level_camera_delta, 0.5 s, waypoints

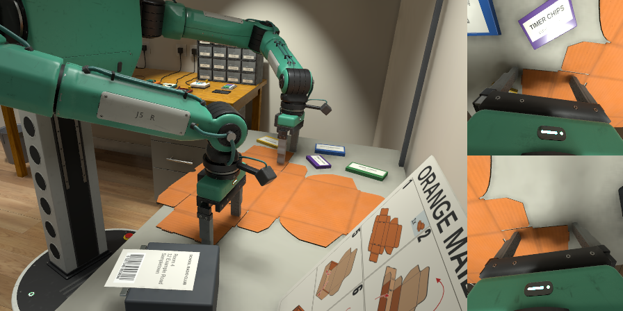R -10 397 580, 2 100 5, -43 5 -90, 110. L 169 396 956, -3 100 -5, -43 -6 -90, 110. Base. Camera 1213, 1 39 92, 100 -3 0

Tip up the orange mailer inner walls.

R501506501500500500500 L499506499499499500500 B500500500
